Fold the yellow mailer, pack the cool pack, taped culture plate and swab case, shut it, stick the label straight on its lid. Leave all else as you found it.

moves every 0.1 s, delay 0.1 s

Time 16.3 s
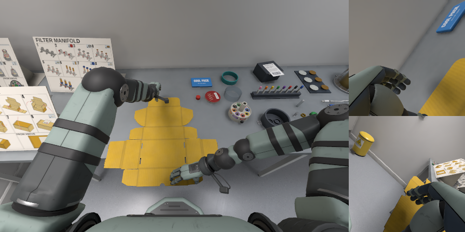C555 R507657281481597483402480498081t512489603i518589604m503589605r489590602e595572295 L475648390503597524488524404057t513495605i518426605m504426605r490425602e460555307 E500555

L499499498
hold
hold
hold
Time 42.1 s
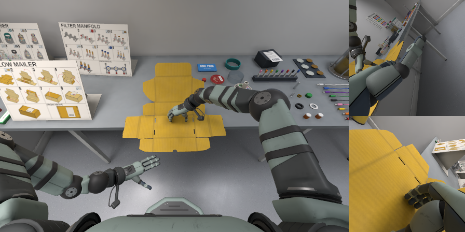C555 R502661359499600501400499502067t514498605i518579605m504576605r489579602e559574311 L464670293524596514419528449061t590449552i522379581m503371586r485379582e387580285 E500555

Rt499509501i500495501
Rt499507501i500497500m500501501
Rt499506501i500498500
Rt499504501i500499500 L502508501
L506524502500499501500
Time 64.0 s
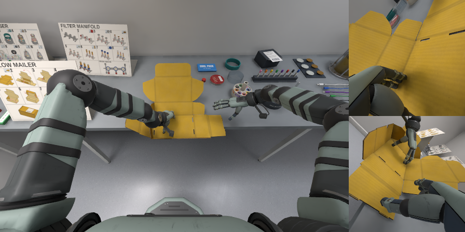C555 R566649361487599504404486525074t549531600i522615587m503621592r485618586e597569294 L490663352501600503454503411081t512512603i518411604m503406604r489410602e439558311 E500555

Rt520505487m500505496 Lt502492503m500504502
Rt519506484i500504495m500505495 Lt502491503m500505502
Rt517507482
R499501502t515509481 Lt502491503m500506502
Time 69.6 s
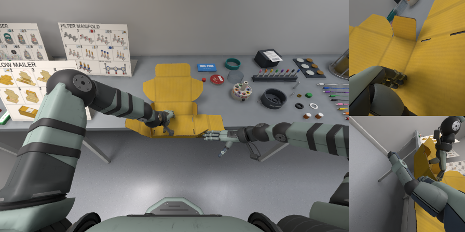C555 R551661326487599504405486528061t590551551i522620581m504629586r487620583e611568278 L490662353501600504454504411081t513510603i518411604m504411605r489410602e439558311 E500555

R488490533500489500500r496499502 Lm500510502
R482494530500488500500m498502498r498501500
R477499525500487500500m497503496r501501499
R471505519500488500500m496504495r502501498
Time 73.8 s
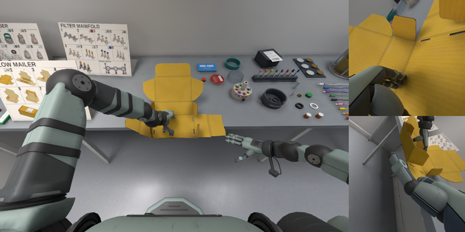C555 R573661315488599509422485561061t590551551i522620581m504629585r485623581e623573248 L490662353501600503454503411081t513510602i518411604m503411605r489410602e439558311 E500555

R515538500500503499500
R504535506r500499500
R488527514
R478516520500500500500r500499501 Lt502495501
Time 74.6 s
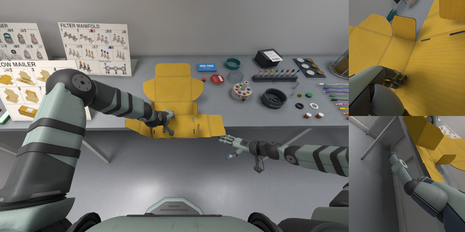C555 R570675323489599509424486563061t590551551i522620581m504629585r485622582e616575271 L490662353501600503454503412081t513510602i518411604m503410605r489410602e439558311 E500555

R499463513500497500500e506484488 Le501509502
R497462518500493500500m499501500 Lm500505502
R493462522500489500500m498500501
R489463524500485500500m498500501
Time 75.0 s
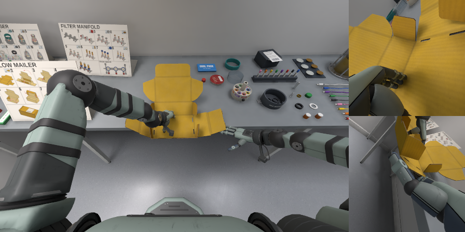C555 R569661329489599509420486558061t590551551i523620582m504629585r485622582e617569267 L490662353501600503454503411081t513510602i518411604m503410605r489410602e439559311 E500555

R484466526500483500500i500501499m500499501
R478470524499483500500i500502498m501500500
R472473522499484500500i499503496m501502497
R467476518500486500500i499504495
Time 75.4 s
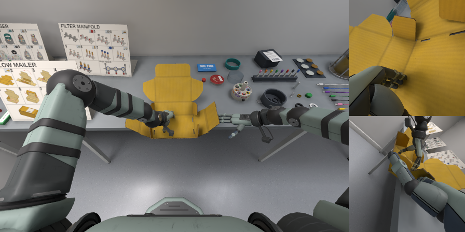C555 R562648339487599505408486537060t590551551i523620582m503628588r485622582e612561276 L490662353501600503454503411081t513510602i518411604m503410605r489410602e439559311 E500555

R461480513500490500500 Lt501495501
R458487507500494500500i500502497m500505494
R455493503i501500500m500505493
R456501501i501498503m500505493e485504516
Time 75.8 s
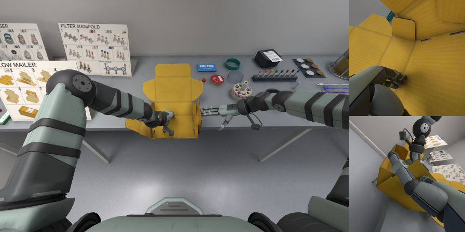C555 R546640343487599504404486525062t590551551i522623578m503629586r485622582e604556286 L490662353501600503454503411081t513510602i518411604m503410605r489410602e439559311 E500555

R458508500m501505493
R474507499500501500500i500498503m501505493
R502495498500503500500m502505493
R525486494500506500500m502504493
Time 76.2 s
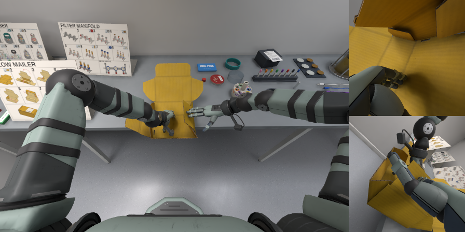C555 R533641343487599504404486526063t590551551i523621581m503633580r485622582e598557291 L491662353501600503454503411081t513510602i518411604m503410605r489410602e439558310 E500555

R535484489500507500500i500500499
R537487483500508500500m500502497
R537489479500510500500m499501498
R537491476500511500500i500503497m498500501
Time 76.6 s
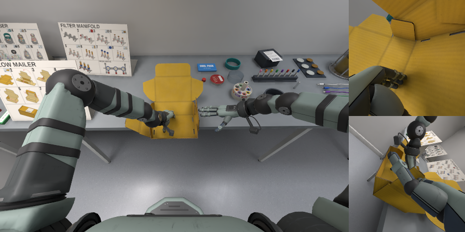C555 R547635338487599506408485536064t590551551i522619583m505635577r485622582e607554280 L490662353501600503454503411081t513510602i518411604m503410605r489410602e439558311 E500555

R536493476499511500500m499495507
R529495480499509500500m500493509
R515497489i500499501m500497505
Rm500501499
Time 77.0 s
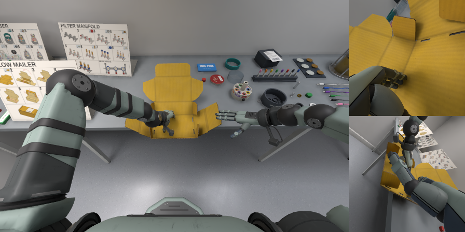C555 R561632329487599508414485549062t590551551i522622580m503629586r485622582e618557262 L490662353501600503454503411081t513510602i518411604m503410605r489410602e439558311 E500555

Ri500499501
Rm500501498
hold
Rm500499501
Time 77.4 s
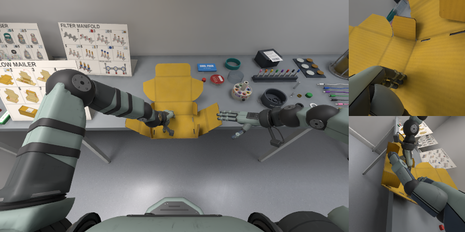C555 R561632329487599507414485549061t590551551i522621581m503630585r485622582e619557260 L490662353501600503454503411081t513510602i518411604m504410605r489410602e439558311 E500555

Rm500499501
hold
hold
Lm500506502
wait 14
R477494504499506499500t500497503i499496504m500493506r501493507e496496510 L496501496t500493503i500503501m500505501
R455489507499513498500t495478522i496475520m500463519r504469520 L495488496t500488503i500507501r500504500
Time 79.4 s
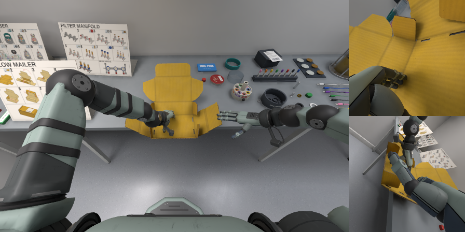C555 R561632329488599507414486550061t590551551i522621581m503628586r485622582e619557260 L490662353501600503454503411081t513510602i518411604m503410605r489410602e439558311 E500555

R443486506499516498500t480462538i496472521m500468517r504471518 L493472498t500487502i500510501m500509500r500508500
R442485504499516498500t456453543i497478515m500474510 L492458498500502500500t500488500i500510500m500508499r500510500
R445488502499516499500t432457531i499487507m500489503r501492503 L491452498500505500500t500492499i500510500m500509499r500510500
R448492502500516499500t443473515i499494503 L490453500500508499500t500492499i500510500m500510500r500511500
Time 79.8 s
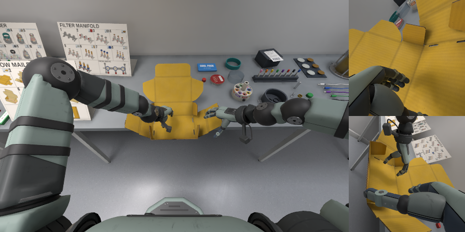C555 R538627331492599507427489567072t562509595i518594602m503594604r489592601e612550271 L488650351501600502452502412060t513494605i517423605m503420605r489419602e436549307 E500555

R452498501501518500500 L488464503501512499500t500496500i500511500m500511500r500511500
R454503500502519501500 L487476506502517499500t500494500i500505500m500511500r500511500
R458508498502519501500t494499499e444491539 L485489508502521498500i500505500m500505500r500505500
R461511497503518502500e436495536 L485495510502524497500i500504500m500505500r500505500
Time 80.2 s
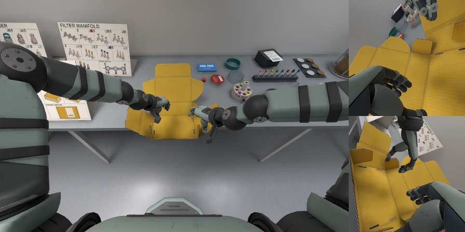C555 R519627332494599510446488583081t516490603i518588605m504590605r489590602e593541288 L483637353502600503435504424042t513488605i517433605m503433605r489432602e428539302 E500555

R466516497503517502500e434499531 L485498509502526497500t500495499i500504499
R471521498503515502500e436508526 L485498509503526498500t501478495i500513498m500508499
R479526499503511501500 L484498509503526498500t499500500i500501500m500501500
R485531500502508501500 L485499509503526497500i500497501
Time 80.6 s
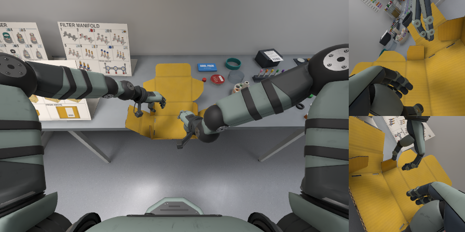C555 R506634331494599515466484593081t513490603i517588605m504590605r489590602e568540301 L478636357507600505413509452022t513475603i517442604m503439605r489436602e421542301 E500555

R492535502501506501500 L486499510503526497500i500494501
R495535502500504500500 L487499510503525498500t500505501m500499500
R498522501 L487499510503525498500
R499507499 L488500508502523498500
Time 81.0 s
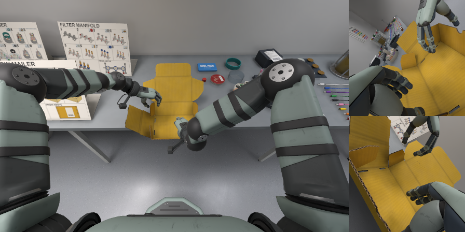C555 R502648332495598517473483595081t513490603i517588605m504590605r489590602e553552307 L471635363514599506401514491035t512485605i517437605m503437605r489436602e419552304 E500555

L490505506502520498500
L494509505502516499500
L498516503501511499500
L501521502500506500500
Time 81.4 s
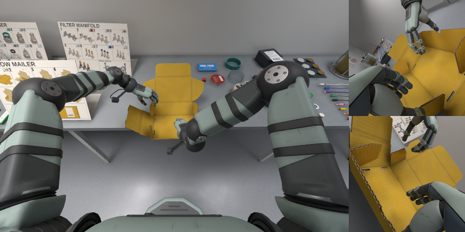C555 R502649332495598517473483595081t513490603i517588605m504590605r489590602e553552308 L468638366517598505402516514036t512485605i517437605m503437605r489436602e421561307 E500555

L504524501500502500500
L505523500
L504516499
hold
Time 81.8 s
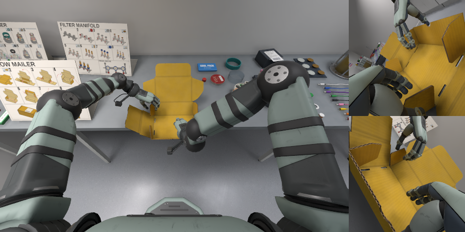C555 R502649332495598517473483595081t513490603i517588605m504590605r489590602e553552307 L469648366518598504403517517036t512485605i517437605m503437605r489436602e425574308 E500555

hold
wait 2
L500499498
R502500498 L500498497
R502499497 L500498496
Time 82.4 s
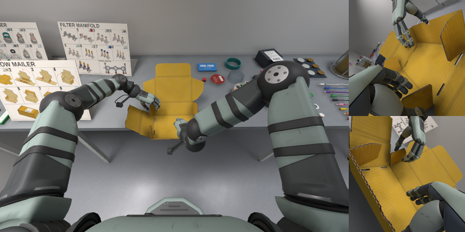C555 R502649332495598517473483595081t513490603i517588605m504590605r489590602e553552308 L469649366517598504403517517036t512485605i517437605m503437605r489436602e425574308 E500555

hold
hold
hold
Lt500496500i500503500m500503500r500503500
Lt500494500i500505500m500505500r500505500
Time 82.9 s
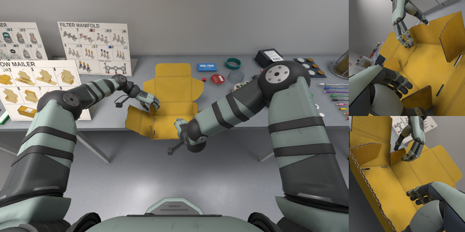C555 R502648332495598517473483595081t513490603i517588605m504590605r489590602e554552307 L469648366517598504403517517035t512485605i517437605m503437605r489436602e425573308 E500555

Lt500494500i500505500m500505500r500505500
Lt500494500i500505500m500505500r500505500
Lt500495500i500505500m500505500r500505500
Lt500495500i500505500m500505500r500505500
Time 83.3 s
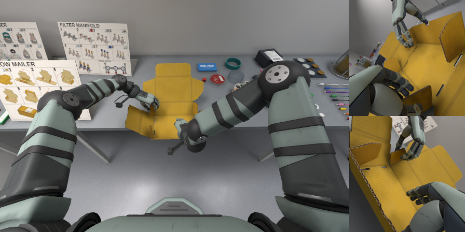C555 R502648332495598517473483595081t513490603i517588605m504590605r489590602e554552308 L469648366517598504403517517022t512478605i517443605m503443605r489442602e425573308 E500555

Lt500495500i500505500m500505500r500505500
Lt500495500i500505500m500505500r500505500
Lt500495500i500505500m500505500r500506500
Lt500495500i500506500m500505500r500506500
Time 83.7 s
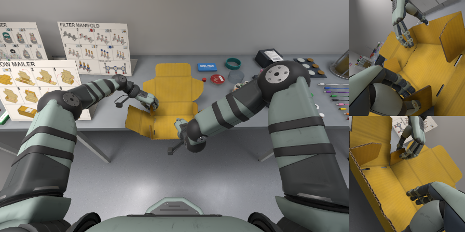C555 R502648332495598517473483595081t513490603i517588605m504590605r489590602e554552308 L469648366517598504403517517010t513472605i517449606m503449605r489448602e425573308 E500555

Lt500494500i500506500m500505500r500506500
Lt500494500i500506500m500505500r500506500
Lt500494500i500505500m500505500r500505500
Lt501487494i499508496m500503498r500505500
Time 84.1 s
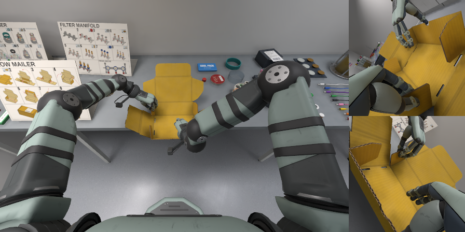C555 R502648332495598517473483595081t513490603i517588605m504590605r489590602e554552308 L469648366517598504403517517000t513468605i518454606m503455606r489456603e425573308 E500555

Lt504472485i499516492m500506496
Lt506461472i498523486m501510493r501507496
Li499524486r502509496
Lt506464475i500526485m501511494r502508496
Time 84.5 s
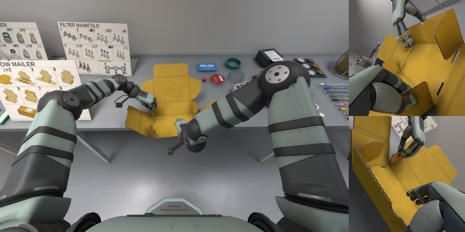C555 R502648332495598517473483595081t513490603i517588605m504590605r489590602e554552307 L469648366517598504403517517000t514464604i516454606m505456604r489459602e425573308 E500555

Lt504465476i498528484m499511494r501504498
Lt502465476
hold
hold
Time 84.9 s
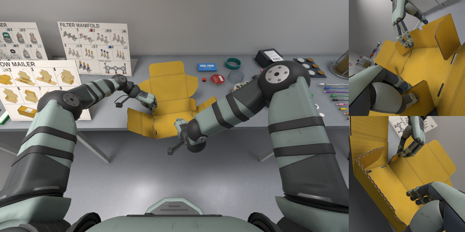C555 R502648332495598517473483595081t513490603i517588605m504590605r489590602e554552308 L469648366517598504403517517000t515464604i518454606m503457604r490461601e425573308 E500555

Lm501509495
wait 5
Lt501465476i497528483
hold
hold
hold
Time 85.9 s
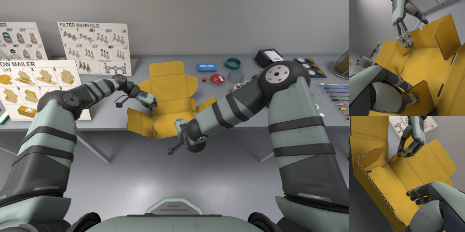C555 R502648332495598517473483595081t513490603i517588605m504590605r489590602e554552307 L469648366517598504403517517000t515464604i518454606m501458604r490461601e425573308 E500555

hold
Lt500465476
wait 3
R499500507500501500500 L505499493504499504500
R498500515500503500500 L509500488509499508500
R496498518500504500500 L509502484511499509500t499465477i497529483m503509495
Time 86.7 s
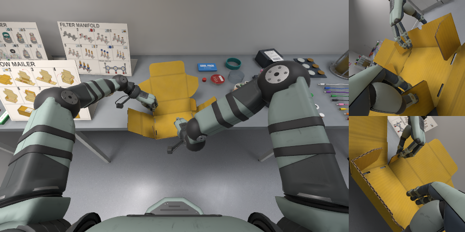C555 R502649334496598517474483595081t513490603i517588605m504590605r489590602e554552307 L470648364514599508402513516000t515464604i518454606m501458604r490461601e425570308 E500555

R494497516500504501500 L505505484511500507500
R492497515500505500500 L502507486510501506500e503482498
R490497515500505500500 L501509488510502505500t499465476i497529482m500507496r500501500e502488498
R489497515501505500500 L500509491510501503500e502493499
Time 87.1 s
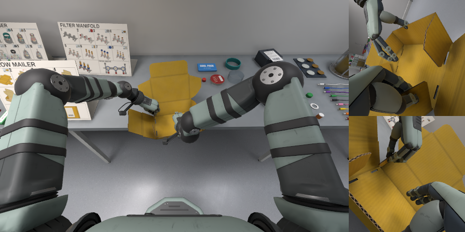C555 R499648341497599517480483597081t512489603i517588605m504590605r489590602e551553308 L471650360505597524402500518000t515464604i518454606m504458604r490462601e427556308 E500555

R489498515501505500500 L499509493510501501500
R489499515500505500500 L499509496510500501500
R489499514500505500500 L500509496510500500500t498464476m502508496r501503499
R493499508t502501501 L501509493513501500500
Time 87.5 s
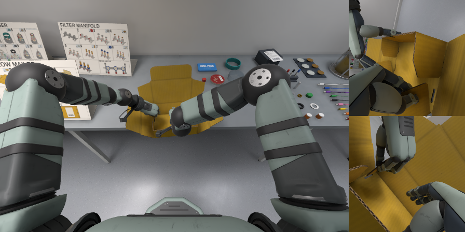C555 R495647347498599517487483598081t511489602i517588605m504590605r489590602e546554308 L471652359503592539402495518000t514464604i518454606m503458603r490461601e427552307 E500555

L501509491515501499500m501507497
R500499500t504504502 L502508491517501499500m498505498r500501499
Rt505507502 L502507493517500498500
Rt505508503 L502505495516501496500
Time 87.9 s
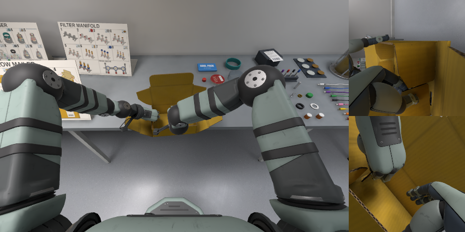C555 R494647349498599517489483598081t510485601i517588605m504590605r489590602e544555308 L471654357503581559402492517000t514464604i518454606m505457604r490462601e426552306 E500555

Rt505508503 L502504496516501496500m500507496
Rt505508503 L502504496515501496500
Rt505509503 L502503496514501496500
Rt505509503 L503501497513501496500
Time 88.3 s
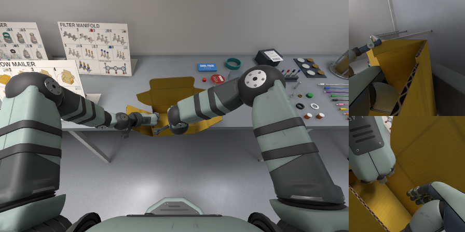C555 R494647349498599517488483598081t512488603i517588605m504590605r489590602e544555308 L471655357507565576401493515000t514464604i518454606m503457604r489460602e422557306 E500555

Rt504509502 L503501496512501497500
Rt504509502 L503501497508501498500
hold
hold
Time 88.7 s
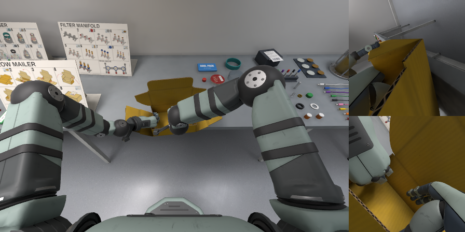C555 R494647349498599517488483598081t514491603i517588605m504590605r489590602e544555309 L471655357508554583401495513000t514464604i518454606m503457604r489460602e420563307 E500555

Rt503506502 L503503498503501500500
Rt503505501 L503503498505501500500
Rt502505501 L502503497505502500500
Rt502504501
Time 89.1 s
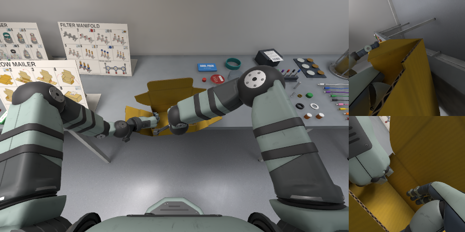C555 R494648349498599517488483598081t514490603i517588605m504590605r489590602e544555309 L471654357508552585401494513000t514464604i518454606m503457604r489460602e419564307 E500555

Rt502503500
Rt502503500 Lt497464476i497529482r501504498
R501497500
R504492490e506497500
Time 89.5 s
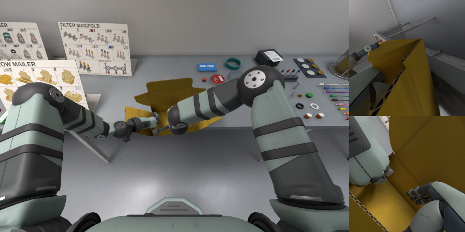C555 R494647348498599517489483598081t514491603i517588605m504590605r489590602e544555309 L471654357508551585401494513000t514464604i518454606m503457604r489461602e419564307 E500555

R509485480500499501500t501503501
R513476482
R514469491500499500500t498499501
R514464497t498497500
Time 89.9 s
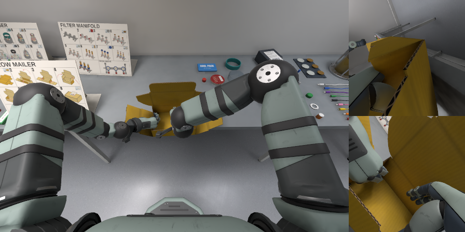C555 R497641343497598517488482598081t515493604i517588605m504590605r489590602e547551308 L471655356509551586401494514000t513464604i518454606m503456605r489459602e419565307 E500555

R513465499
R509477500
Rt499499500
R501499499
